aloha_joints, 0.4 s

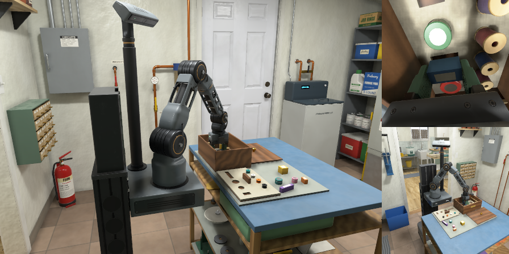R joints -39 26 116 0 39 129, 375 258 70, 0 0 -100, 100 0 0, 53. Torso joints 470. Base. Camera -107 -965 561, 25 93 -26, 96 -26 -1
[-0.686, 0.453, 2.018, 0.004, 0.672, 2.254, 0.56, 0.470, 0.000, 0.000, 0.000]

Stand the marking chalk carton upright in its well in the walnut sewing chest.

[-0.686, 0.470, 2.020, 0.005, 0.652, 2.254, 0.46, 0.470, 0.000, 0.000, 0.000]
